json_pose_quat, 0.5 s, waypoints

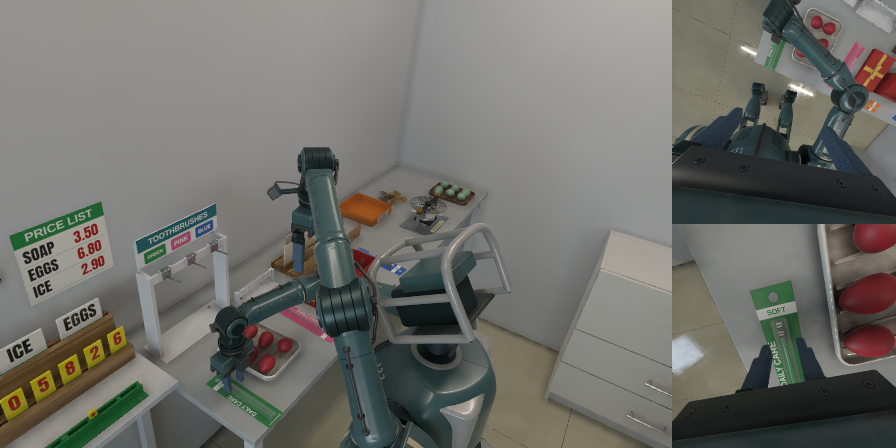R 511 11 39, 0 0 -100, -19 -98 0, 35. L 334 -43 476, 0 0 -100, 0 -100 0, 110. Base. Camera -9 734 1040, 31 -81 -50, -92 -39 8
{"right": {"position": [0.511, 0.011, 0.039], "rotation": [0.001, -0.995, 0.096, 0.000], "gripper": 0.035}, "left": {"position": [0.334, -0.043, 0.476], "rotation": [0.001, 1.000, 0.001, 0.000], "gripper": 0.110}, "base": [0.000, 0.000, 0.000]}

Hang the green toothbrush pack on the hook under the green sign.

{"right": {"position": [0.511, 0.011, 0.016], "rotation": [0.001, -0.996, 0.092, 0.000], "gripper": 0.034}}
